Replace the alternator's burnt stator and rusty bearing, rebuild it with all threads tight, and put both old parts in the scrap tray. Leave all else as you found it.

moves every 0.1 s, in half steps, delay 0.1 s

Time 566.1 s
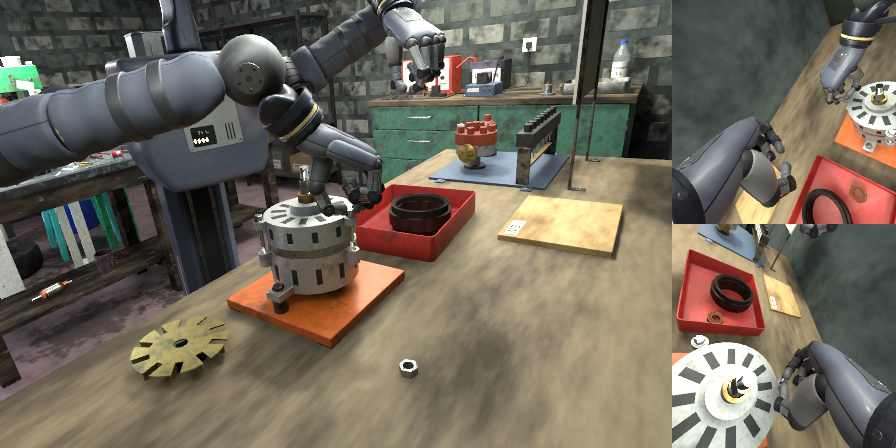C522 R500550382500600500597501524000t517536605i518557608m507544572r491540564l479539558e400515372 L528518428500600499460501592006t518468606i518438608m507456574r490460566l479461560e540476528

R496500499499588498500m500500497r500500497
R496500501499590498500t501509496i503487493m500500497r500500497l500500498
R496500501500594500500m500500497r500500497l500500498
R499502503501600502500i503487492m500500497l500500498
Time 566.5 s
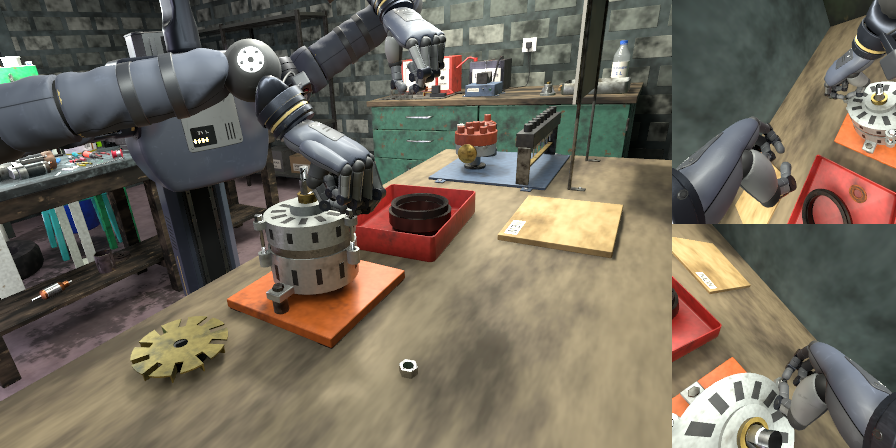C522 R499550382500600501590500457000t518537606i518558609m507544568r491540560l479539555e398509371 L528518428500600499460501592006t518468606i518438608m507456574r490460566l479461560e540476528

R499502503500606500500
R499502503498610501500m500500497r500501498l500501498e582478534
R499502503499610503500
R499502504501608502500e591472552
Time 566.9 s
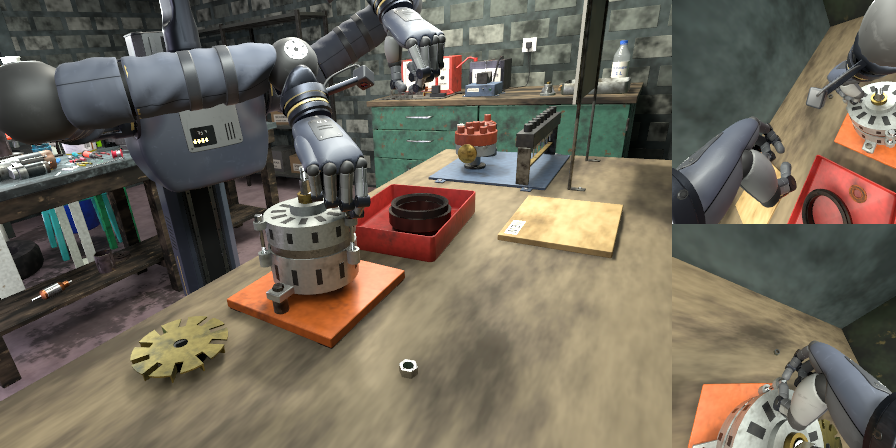C522 R499550382501600500532500405000t518536606i518557609m507544565r490540558l479540552e412505376 L528517428501600499460501592006t518468606i518438608m507456574r490460566l479461560e540476528

R499502504501608502500t500509495m500501499r499501499l500501499e584444563
R499502504501610502500e582438575
R501500502500588500500e565464562
R501500502498544501500m500501499r500502499l500501500
